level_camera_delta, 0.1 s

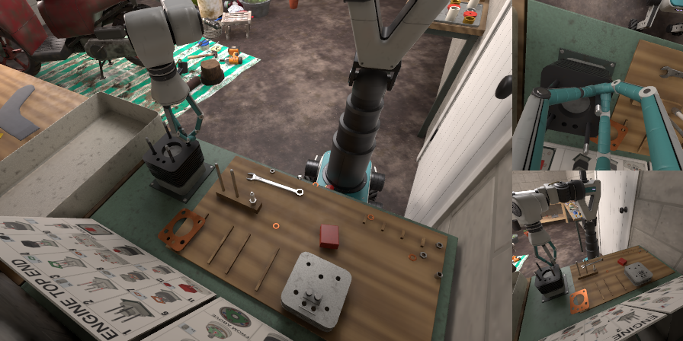R -222 530 540, 0 100 0, 71 0 -70, 3, tips 0 -4 197, 3 -4 194, 15 5 192. Base. Camera 662, -6 78 62, 100 7 0

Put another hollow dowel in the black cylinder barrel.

R499499497500500500497t500492502i507509504m476507507 B500500500
